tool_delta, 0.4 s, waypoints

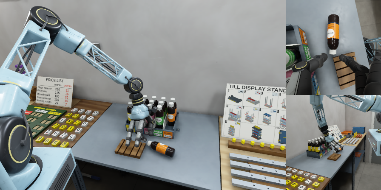R -16 646 762, 21 93 -31, -57 -15 -81, 36, tips 0 -31 176, 30 124 157, 0 28 178, -30 124 157. Base. Camera 717, -3 47 88, 100 6 0

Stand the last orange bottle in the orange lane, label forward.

R501499540500500500492t500502500i500499500m500496499r500499501 B500500500
